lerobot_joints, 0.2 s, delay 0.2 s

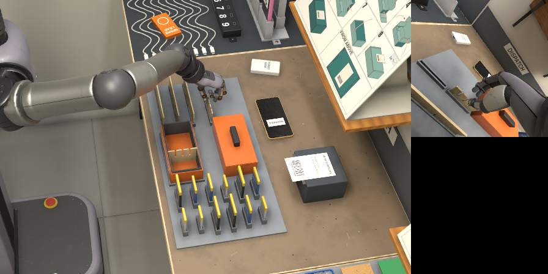R joints 117 24 51 94 74 49 -101, 586 -35 79, 0 0 -100, 100 0 0, 12, tips 13 27 105, 20 52 105, 5 51 105, -9 34 55. Torso joints 696. Base. Camera 280 -1317 1433, 15 64 -76, 98 -19 3
{"j1.pos": 116.8, "j2.pos": 23.9, "j3.pos": 51.5, "j4.pos": 93.5, "j5.pos": 74.2, "j6.pos": 49.2, "j7.pos": -101.0, "grip.pos": 15, "thumb_x.pos": 12.6, "thumb_y.pos": 26.9, "thumb_z.pos": 104.7, "index_x.pos": 20.2, "index_y.pos": 51.8, "index_z.pos": 105.4, "middle_x.pos": 5.4, "middle_y.pos": 51.3, "middle_z.pos": 105.1, "ring_x.pos": -8.5, "ring_y.pos": 33.8, "ring_z.pos": 55.5, "t1.pos": 696.4, "forward.pos": 0.0, "left.pos": 0.0, "turn_left.pos": 0.0}

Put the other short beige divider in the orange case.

{"j1.pos": 114.6, "j2.pos": 23.6, "j3.pos": 51.0, "j4.pos": 93.3, "j5.pos": 71.4, "j6.pos": 48.3, "j7.pos": -98.8, "grip.pos": 15, "thumb_x.pos": 12.6, "thumb_y.pos": 26.3, "thumb_z.pos": 104.7, "index_x.pos": 20.3, "index_y.pos": 51.2, "index_z.pos": 105.5, "middle_x.pos": 5.4, "middle_y.pos": 50.7, "middle_z.pos": 105.2, "ring_x.pos": -8.5, "ring_y.pos": 34.0, "ring_z.pos": 55.1, "t1.pos": 697.1, "forward.pos": -0.1, "left.pos": 0.0, "turn_left.pos": 0.0}
